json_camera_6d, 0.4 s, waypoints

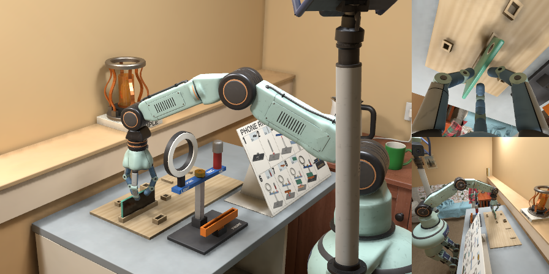R -209 173 1772, -1 94 35, 80 22 -56, 29, tips 0 -21 147, 20 12 147, -20 12 147. Base. Camera 1719, 1 -94 -34
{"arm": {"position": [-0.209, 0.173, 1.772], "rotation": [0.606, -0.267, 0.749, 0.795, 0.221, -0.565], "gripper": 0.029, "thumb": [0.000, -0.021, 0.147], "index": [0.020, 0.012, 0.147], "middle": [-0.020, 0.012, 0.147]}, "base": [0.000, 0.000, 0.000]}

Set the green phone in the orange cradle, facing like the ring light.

{"arm": {"position": [-0.209, 0.187, 1.776], "rotation": [0.606, -0.269, 0.748, 0.795, 0.213, -0.568], "gripper": 0.011, "thumb": [0.000, -0.015, 0.147], "index": [0.010, 0.006, 0.147], "middle": [-0.011, 0.006, 0.147]}, "base": [0.000, 0.000, 0.000]}
